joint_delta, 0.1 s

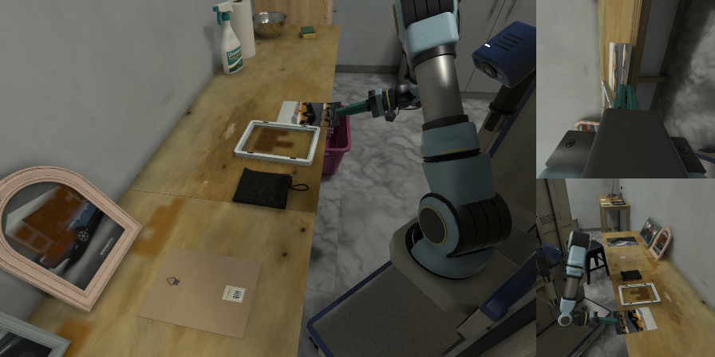R joints 110 42 -31 114 90 89 -62, -15 -635 662, 66 -67 -35, -25 24 -94, 1. Torso joints 325. Camera 620 -26 1205, -34 -63 -70, -84 54 -7

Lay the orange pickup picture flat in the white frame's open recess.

R490489493499492487515499
